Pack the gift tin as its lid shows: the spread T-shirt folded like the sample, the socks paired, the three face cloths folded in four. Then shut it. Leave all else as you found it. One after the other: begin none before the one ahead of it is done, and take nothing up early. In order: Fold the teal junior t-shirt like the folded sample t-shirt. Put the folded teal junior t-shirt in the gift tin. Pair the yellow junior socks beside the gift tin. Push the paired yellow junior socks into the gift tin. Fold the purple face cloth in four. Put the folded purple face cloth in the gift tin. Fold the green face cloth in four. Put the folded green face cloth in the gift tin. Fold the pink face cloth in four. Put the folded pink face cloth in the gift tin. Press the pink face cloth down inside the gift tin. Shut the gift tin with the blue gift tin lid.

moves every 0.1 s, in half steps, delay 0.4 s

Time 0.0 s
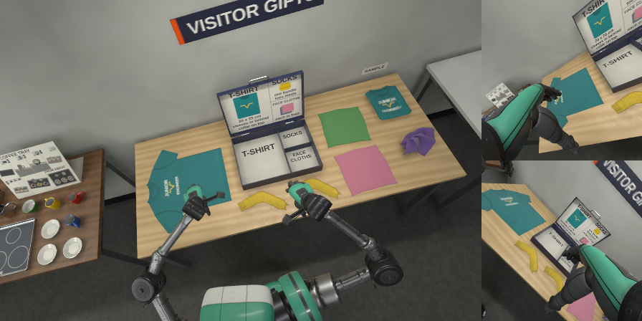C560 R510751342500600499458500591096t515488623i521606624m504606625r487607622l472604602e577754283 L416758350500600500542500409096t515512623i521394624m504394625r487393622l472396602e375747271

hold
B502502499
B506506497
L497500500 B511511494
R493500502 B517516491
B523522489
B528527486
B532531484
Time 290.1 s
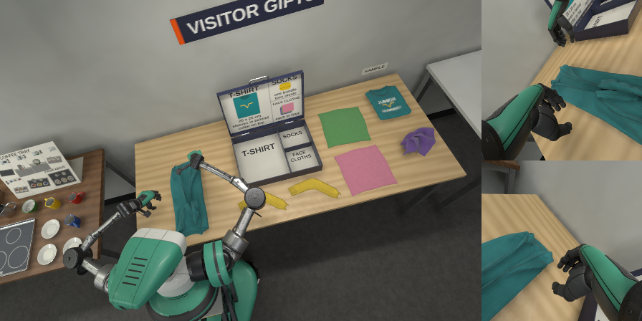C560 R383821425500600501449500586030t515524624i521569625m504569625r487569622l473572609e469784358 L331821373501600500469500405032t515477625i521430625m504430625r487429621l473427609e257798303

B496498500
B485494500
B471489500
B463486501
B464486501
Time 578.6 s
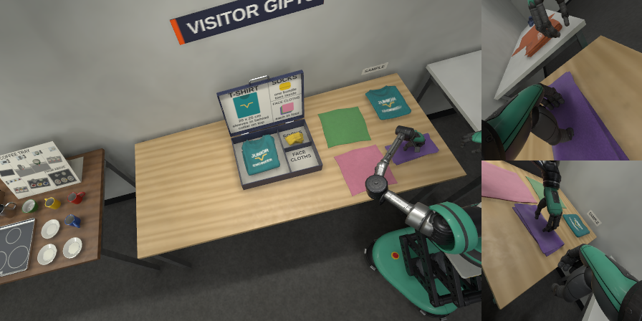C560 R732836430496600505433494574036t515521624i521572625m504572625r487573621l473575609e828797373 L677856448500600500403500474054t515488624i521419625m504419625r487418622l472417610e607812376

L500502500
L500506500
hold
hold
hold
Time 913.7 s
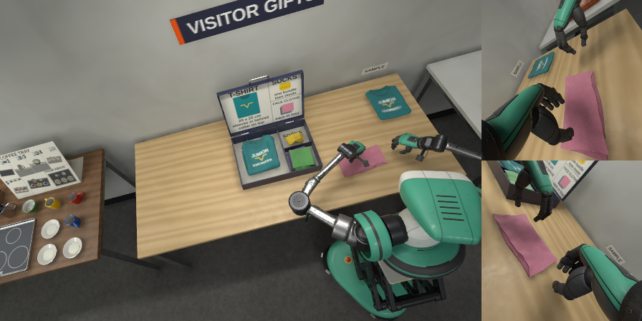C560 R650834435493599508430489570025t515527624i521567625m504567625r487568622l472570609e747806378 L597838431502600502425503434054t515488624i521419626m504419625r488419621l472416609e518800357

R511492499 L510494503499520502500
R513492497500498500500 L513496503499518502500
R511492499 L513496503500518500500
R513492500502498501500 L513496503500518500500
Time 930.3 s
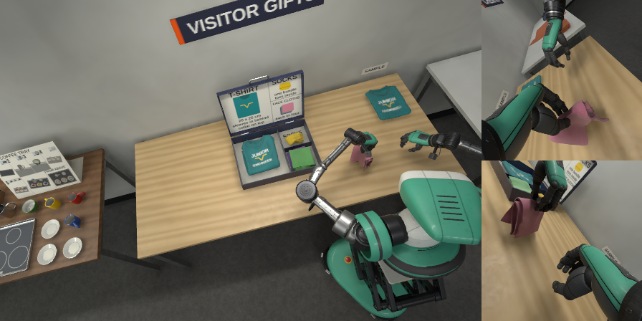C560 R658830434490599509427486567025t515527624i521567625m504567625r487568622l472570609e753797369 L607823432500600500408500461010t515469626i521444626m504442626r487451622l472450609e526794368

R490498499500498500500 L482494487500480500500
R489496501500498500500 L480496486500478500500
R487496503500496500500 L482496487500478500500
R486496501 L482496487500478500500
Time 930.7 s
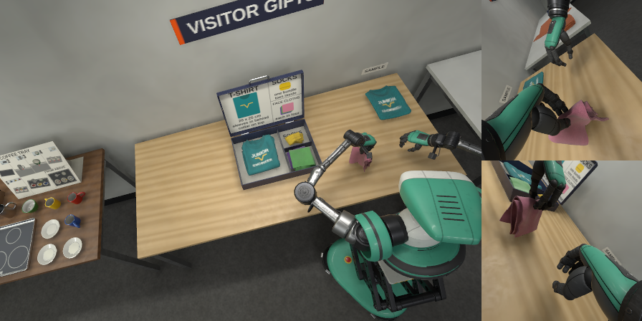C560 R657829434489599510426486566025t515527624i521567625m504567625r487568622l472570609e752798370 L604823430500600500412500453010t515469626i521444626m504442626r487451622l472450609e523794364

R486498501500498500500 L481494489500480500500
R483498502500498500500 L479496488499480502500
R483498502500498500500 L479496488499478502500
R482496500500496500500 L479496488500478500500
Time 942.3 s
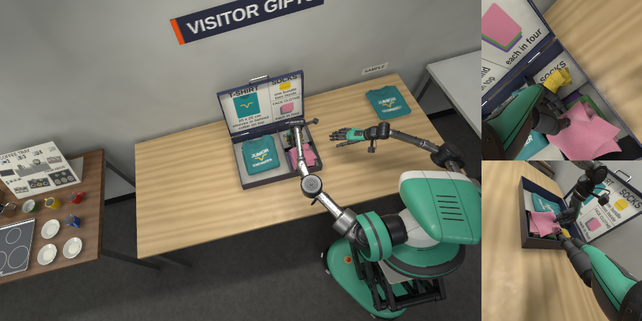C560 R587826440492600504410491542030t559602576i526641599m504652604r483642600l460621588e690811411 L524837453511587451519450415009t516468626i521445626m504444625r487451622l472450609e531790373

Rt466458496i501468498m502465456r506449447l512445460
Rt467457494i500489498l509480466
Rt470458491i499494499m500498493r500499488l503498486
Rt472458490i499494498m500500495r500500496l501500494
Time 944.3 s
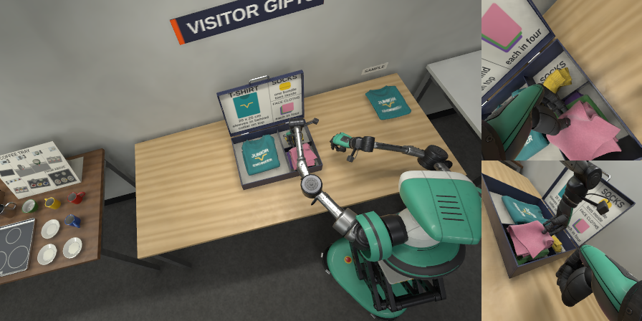C560 R566827438482597516428476566000t522544580i517548624m506543574r490540566l478539560e674813410 L524837453511587451519450415009t516468626i521445626m504444625r487451622l472450609e531790373

R449510502506516505500i500501500e449490486
R451512503506516505500e452478489
R452514504506514505500e456472490
R458516504505512504500i500502501e459472487
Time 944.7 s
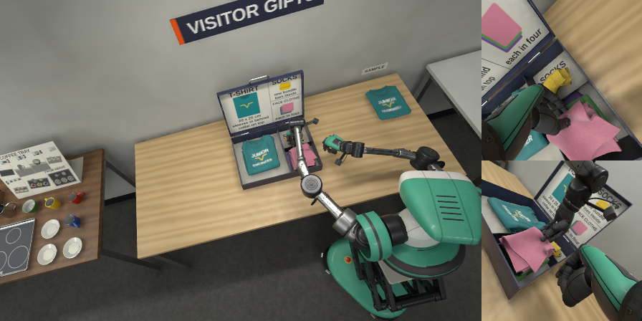C560 R555829439481596522436471572000t521544580i517547624m506543574r490540566l478539560e664812408 L524837453511587451519450415009t516468626i521445626m504444625r487451622l472450609e531790373

R463518503505508504500t500501500i500502501e463474488
R472520503e474476491
R480522502e481484495
R486516501500500500500e485488496
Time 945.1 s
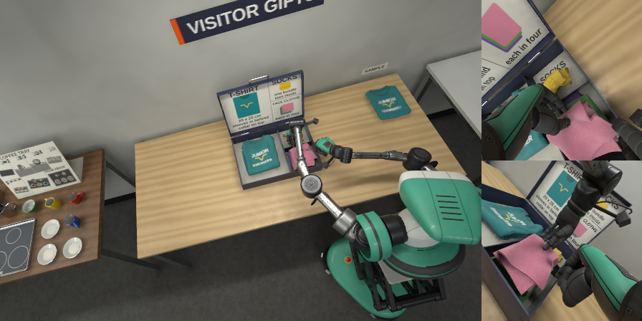C560 R545832440481594527445467577000t521543580i518545624m506543574r490540566l478539560e654807405 L524837453511587451519450415009t516468626i521445626m504444625r487451622l472450609e531790372

R492512501e491492498
hold
hold
hold
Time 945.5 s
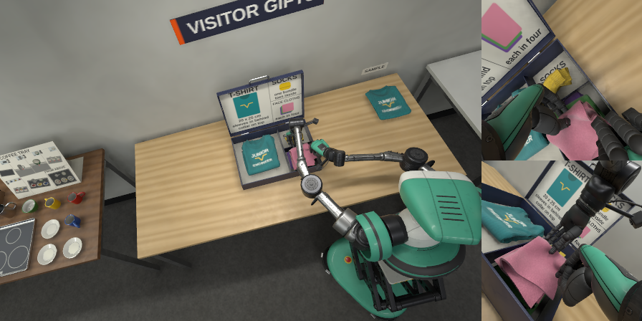C560 R540837440481594528446466577000t521544580i518547624m506543574r490540566l478539560e649803403 L524837453511587451519450415009t516468626i521445626m504444625r487451622l472450609e531790373

R500502500
R500506500
R500510500 L500500500
R501512498
R501514498
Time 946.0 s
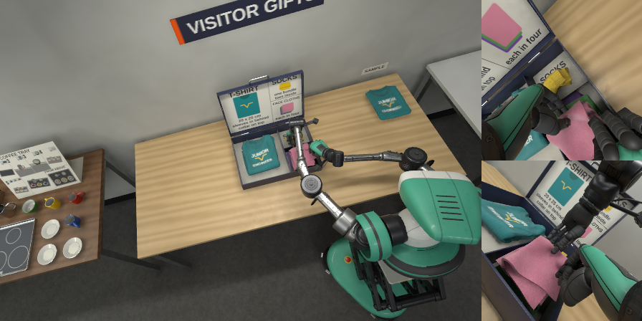C560 R539837440481594528446466577000t521544580i518547624m506543574r490540566l478539560e649803403 L524837453511587451519450415009t516468626i521445626m504444625r487451622l472450609e531790372

R500514500
R500512500
R500510497i499500500
R500508497
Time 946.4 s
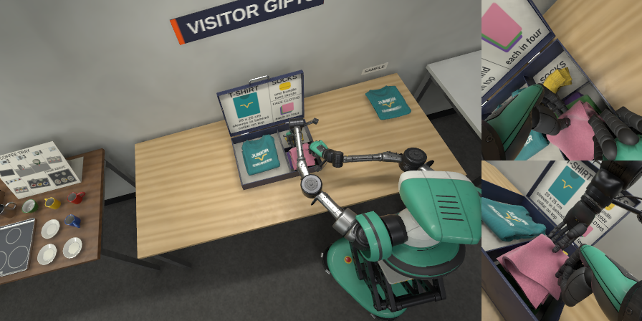C560 R539839440481594528446466577000t521544580i518547624m506543574r490540566l478539560e649804403 L524837453511587451519450415009t516468626i521445626m504444625r487451622l472450609e531790373

R500506497
R498504496
R496504492
R495504491
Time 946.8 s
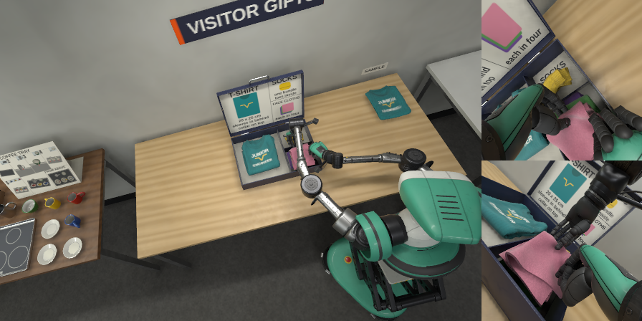C560 R539842440481594528446466577000t521544580i517548625m506543574r490540566l478539560e649805403 L524837453511587451519450415009t516468626i521445626m504444625r487451622l472450609e531790373

R495502488
R494502485
R493502484
R494502485
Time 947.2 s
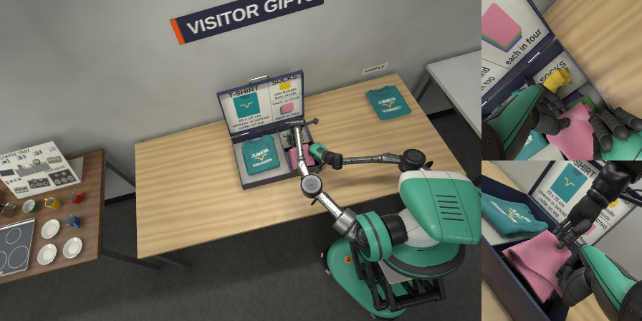C560 R539843439481594528446466577000t521544580i517548625m506543574r490540566l478539560e648806402 L524837453511587451519450415009t516468626i521445626m504444625r487451622l472450609e531790373

R495502488
R495500491
R496500492
Ri500498499
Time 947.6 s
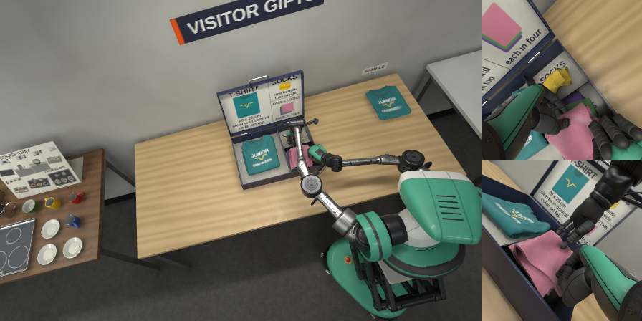C560 R537843436481594528446466577000t521544580i517549625m506543574r490540566l478539560e647806401 L524837453511587451519450415009t516468626i521445626m504444625r487451622l472450609e531790373

hold
hold
R500498500i500498499
R500490500i500497499
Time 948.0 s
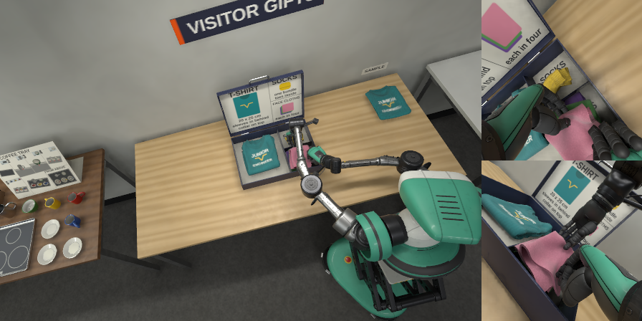C560 R537844434481594528446466577000t521544580i517549625m506543574r490540566l478539560e646806401 L524837453511587451519450415009t516468626i521445626m504444625r487451622l472450609e531790373

R500478500i501496499
R501466498
R503460500i500499500e503476505
R504460501i499502501e504464508
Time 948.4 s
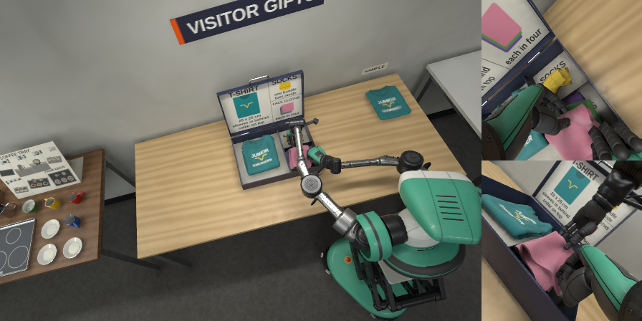C560 R537843434481594528446466577000t521544580i517548624m506543574r490540566l478539560e646806401 L524837453511587451519450415009t516468626i521445626m504444625r487451622l472450609e531790372

R507462501498498499500e509460511
R514470502497492497500e520472514
R523476504495488496500e530482517
R533482504495486496500e540482523
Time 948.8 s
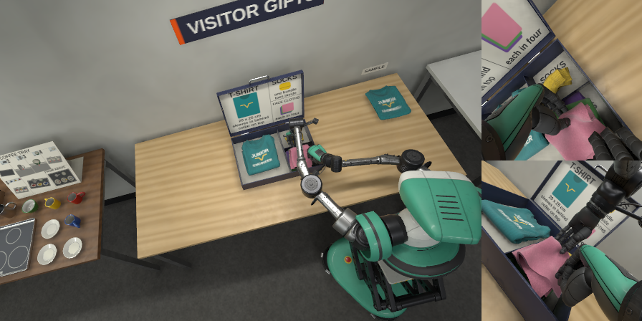C560 R537837434481594528446466577000t521544580i518546624m506543574r490540566l478539560e647801402 L524837453511587451519450415009t516468626i521445626m504444625r487451622l472450609e531790373

R541484503494484495500e551484527
R550486505494484495500e556490526
R556486508494486495500e562494523
R559488507494486495500e561496520
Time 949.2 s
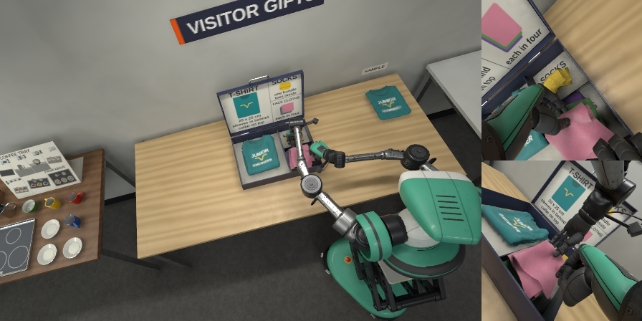C560 R541831435481595525441469575000t521544580i517547624m506543574r490540566l478539560e653796406 L524837453511587451519450415009t516468626i521445626m504444625r487451622l472450609e531790373

R559492507494486495500e561498517
R556492508494484495500e558498515
R553492508494484495500e554498511
R549494507494484495500e549498507
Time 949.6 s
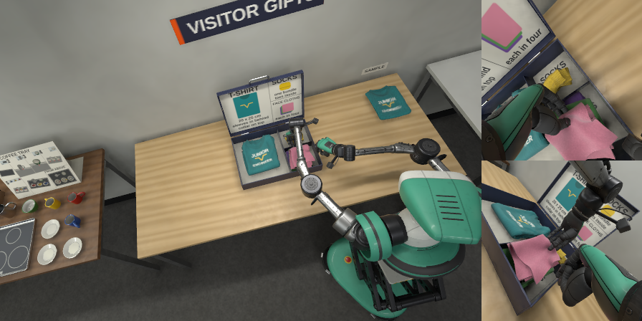C560 R551828436482596520432473569000t521544580i517547624m506543574r490540566l478539560e665794411 L524837453511587451519450415009t516468626i521445626m504444625r487451622l472450609e531790373

R547494506495484493500
R547494506494484492500
R546494507494484492500
R545494509495484493500
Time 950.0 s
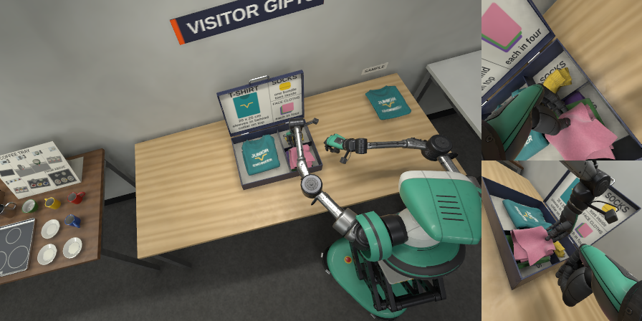C560 R563827437484598514424478562000t521544580i517547624m506543574r490540566l478539560e677794413 L524837453511587451519450415009t516468626i521445626m504444625r487451622l472450609e531790373

R543496507495484493500
R539496506495484493500
R533498504497488495500
R525498505498492496500
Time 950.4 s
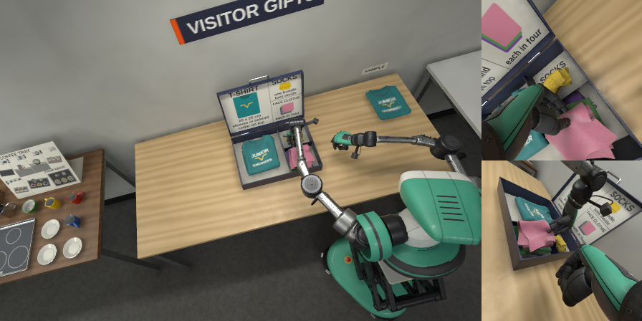C560 R573826439488599509416485553000t521544580i517547624m506543574r490540566l478539560e686794414 L524837453511587451519450415009t516468626i521445626m504444625r487451622l472450609e531790373

R519498503498494496500
hold
hold
R500500500
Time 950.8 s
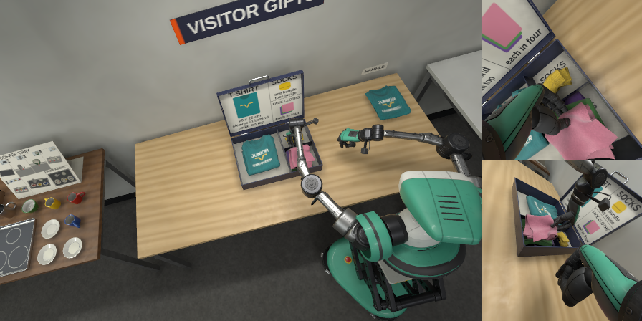C560 R581826440491599505411489545000t521544580i517547624m506543574r490540566l478539560e691794413 L524837453511587451519450415009t516468626i521445626m504444625r487451622l472450609e531790373

hold
hold
L501494496
L502486494504500501500
L502478491507500501500
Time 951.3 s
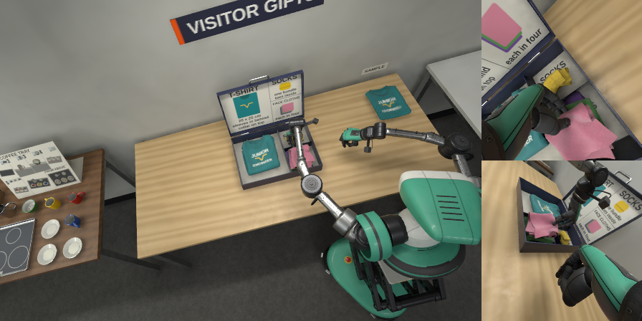C560 R583826441492600504410491543000t521544580i517547624m506543574r490540566l478539560e692794413 L524837453511587451519450415009t516468626i521445626m504444625r487451622l472450609e531790373

L502474488509500502500
L503472484512500502500
L505468481512500502500
L505468481512500502500
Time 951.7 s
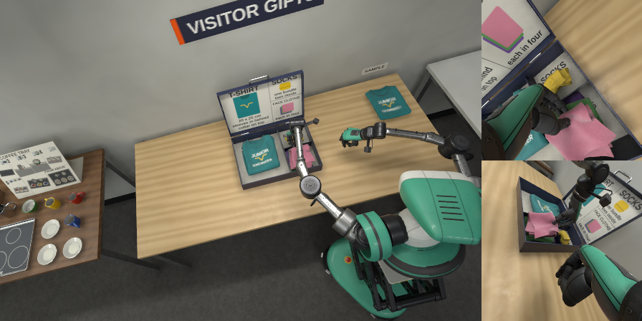C560 R583826441492600504410491543000t521544580i517547624m506543574r490540566l478539560e692794413 L524835452510588454519452414009t516468626i521445626m504444625r487451622l472450609e528789370

L505468481512500502500
L505468481512500502500
L507468480512500502500
L505468478510500503500
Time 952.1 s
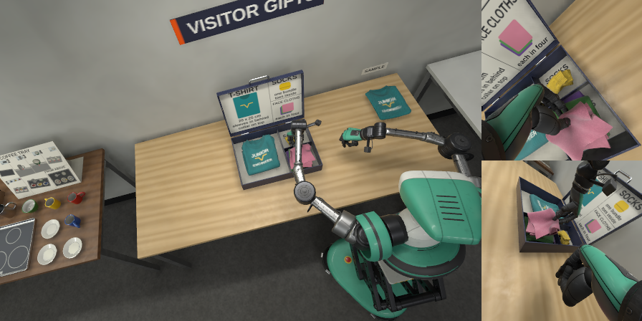C560 R583826441492600504410491543000t521544580i517547624m506543574r490540566l478539560e692794413 L525829449508592461520460410008t516468626i521444626m504444625r487451622l472450609e521789363

L505468478509500502500
L508468478510500501500e482488469
Re502494501 L508470478510500501500
L506474477510500503500
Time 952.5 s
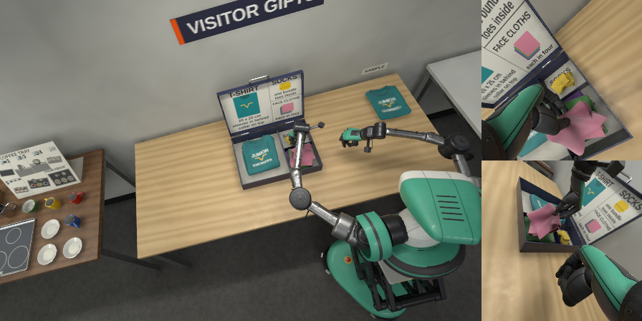C560 R583826441492600504410491543000t521544580i517547624m506543574r490540566l478539560e692794413 L526823445506595469521469407008t516468626i521444626m504444625r487451622l472450609e516788356

L508476475510500503500
L507478472509500502500
L507478470507500501500
L508480468507500501500
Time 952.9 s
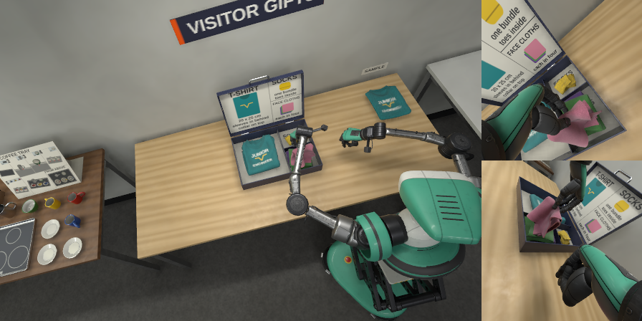C560 R583826441492600504410491543000t521544580i517547624m506543574r490540566l478539560e692793413 L528817441505597477521476405008t516468626i521444626m504444625r487451622l472450609e512786349

L510482469507500501500
L510484466507500501500
L510484466507500501500
L508488465507500501500
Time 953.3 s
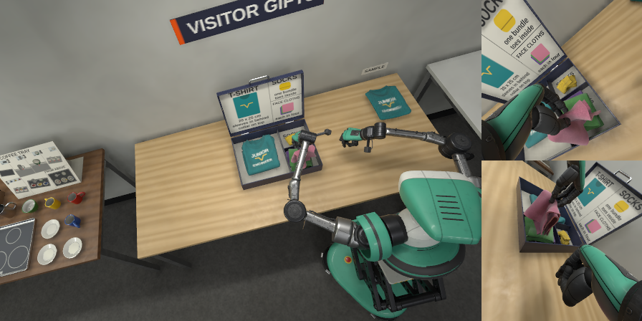C560 R583826441492600504410491543000t521544580i517547624m506543574r490540566l478539560e692793413 L529812435503599483522483404008t516468626i521444626m504444625r487451622l472450609e509786342

L508492465507500501500
L508496465506500502500
L510498466
L510500466503500500500
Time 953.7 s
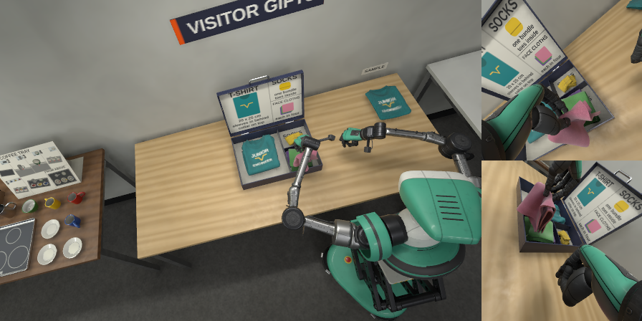C560 R583826441492600504410491543000t521544580i517547624m506543574r490540566l478539560e692794413 L531809428502599489522489403008t516468625i521444626m504444625r487451622l472450609e507787335

L507502467
L505504465
L507504467502502501500
L507504470
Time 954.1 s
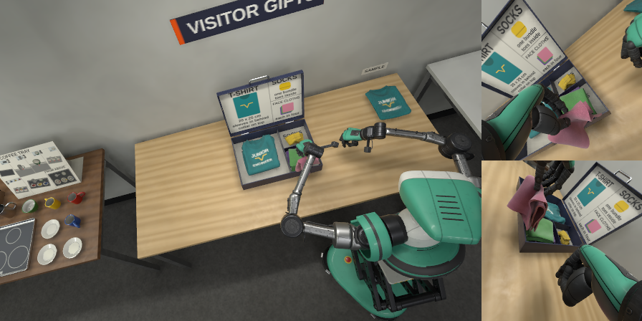C560 R583826441492600504410491543000t521544580i517547624m506543574r490540566l478539560e692794413 L533809421501600493522493403008t516468625i521444626m504444625r487451622l472450609e505787328

L506506474
L505506481
L503504487501500498500
hold
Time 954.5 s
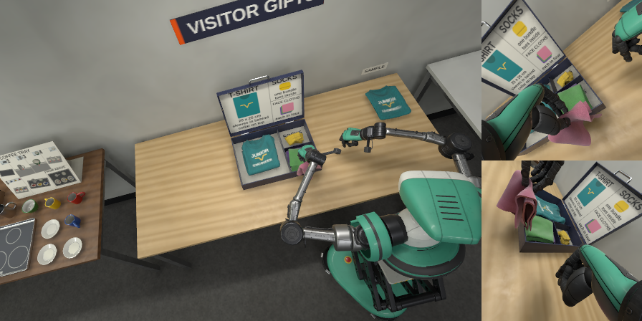C560 R583826441492600504410491543000t521544580i517547624m506543574r490540566l478539560e692794413 L534810414501600494521494403008t516468625i521444626m504444625r487451622l472450609e504788321

L500500497500500500500
hold
hold
hold
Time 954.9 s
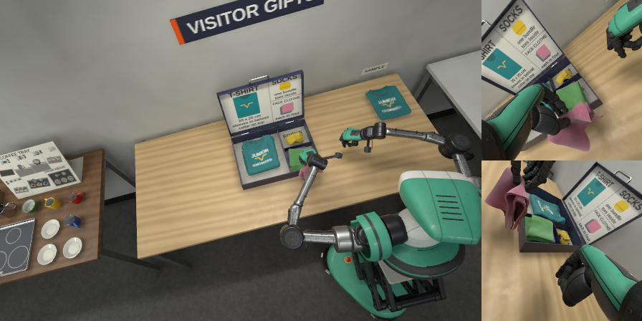C560 R583826441492600504410491543000t521544580i517547624m506543574r490540566l478539560e692794413 L535811411501600495522495403008t516468625i521444626m504444625r487451622l472450609e504789317

hold
hold
hold
hold
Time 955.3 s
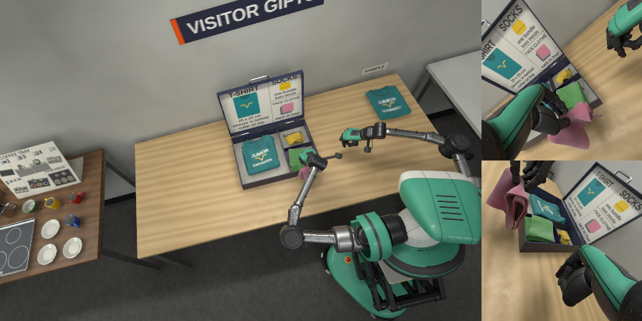C560 R583826441492600504410491543000t521544580i517547624m506543574r490540566l478539560e692794413 L535811411501600494522494403008t516468625i521444626m504444625r487451622l472450609e504789317

hold
hold
hold
hold
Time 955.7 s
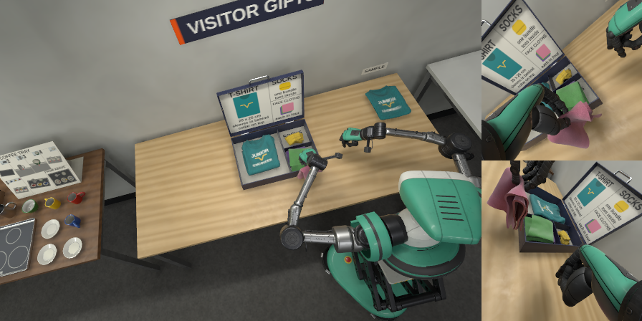C560 R583826441492600504410491543000t521544580i517547624m506543574r490540566l478539560e692793413 L535811411501600494522494403008t516468625i521444626m504444625r487451622l472450609e504789317

hold
hold
hold
hold
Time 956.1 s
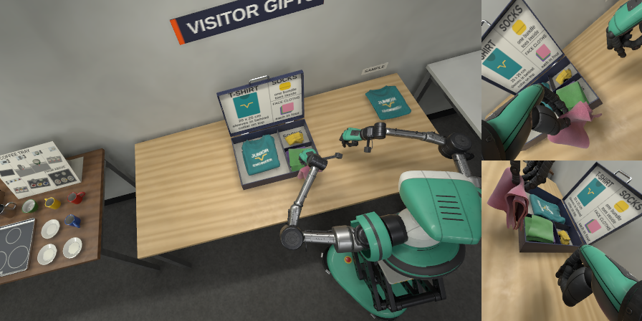C560 R583826441492600504410491543000t521544580i517547624m506543574r490540566l478539560e692794413 L535811411501600495522494403008t516468625i521444626m504444625r487451622l472450609e504789318

hold
hold
hold
hold
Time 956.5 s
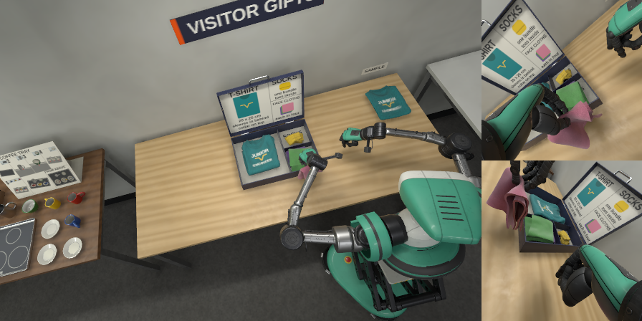C560 R583826441492600504410491543000t521544580i517547624m506543574r490540566l478539560e692794413 L535811411501600494522494403008t516468625i521444626m504444625r487451622l472450609e504789318

L505498494
L507498488
L511498481
L515498476
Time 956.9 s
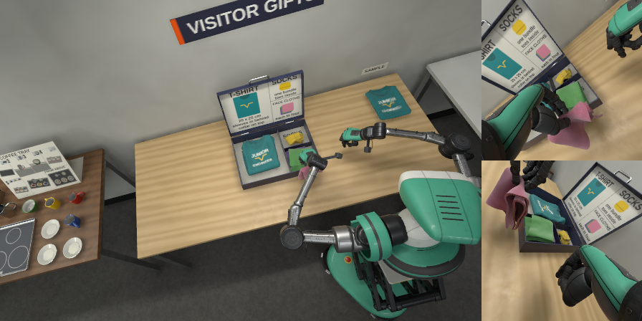C560 R583826441492600504410491543000t521544580i517547624m506543574r490540566l478539560e692794413 L535811411501600494522494403008t516468625i521444626m504444625r487451622l472450609e504789318

L519500471
L520500470
L516500472
L514500477
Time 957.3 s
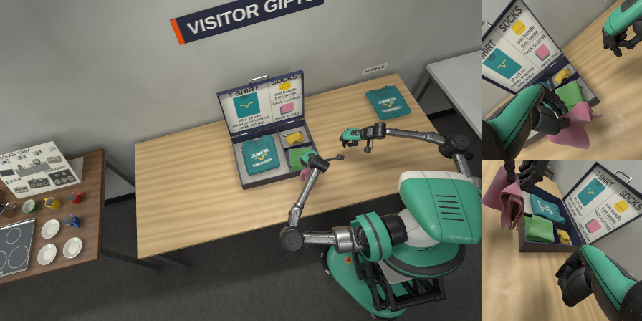C560 R583826441492600504410491543000t521544580i517547624m506543574r490540566l478539560e692794413 L537811408501600495522495403008t516468625i521444626m504444625r487451622l472450609e504789315

L511500483
L507498488
L504498493
hold
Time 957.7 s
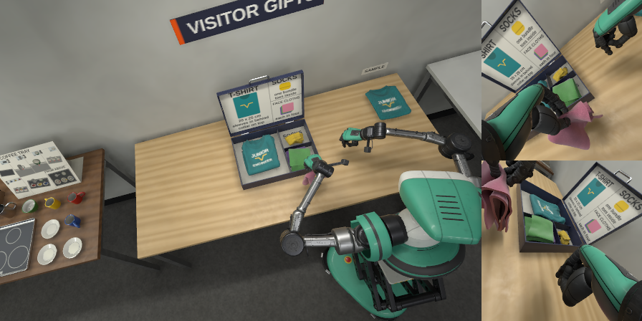C560 R583826440492600504410491543000t521544580i517547624m506543574r490540566l478539560e692794413 L541811402501600495522495403008t516468625i521444626m504444625r487451622l472450609e504789311

hold
hold
hold
B500504500
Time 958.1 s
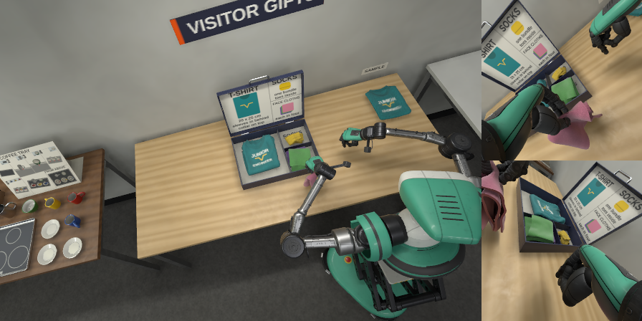C560 R583826441492600504410491543000t521544580i517547624m506543574r490540566l478539560e692794413 L542811400501600495522495403008t516468625i521444626m504444625r487451622l472450609e505789310

B502513500
B503525500
B504536500
B505546499
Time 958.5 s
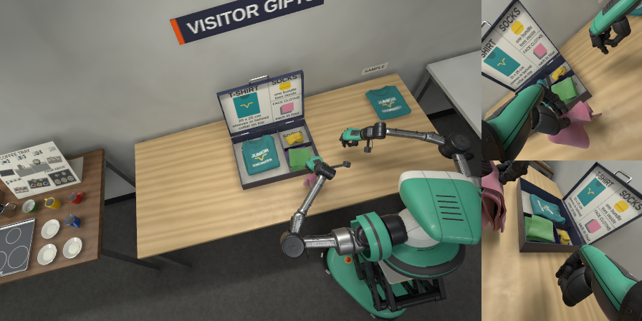C560 R583826440492600504410491543000t521544580i517547624m506543574r490540566l478539560e691794413 L541811401501600494522494403008t516468625i521444626m504444625r487451622l472450609e504789310

B506553499
B507558499
B507560500
L500500500 B507560499
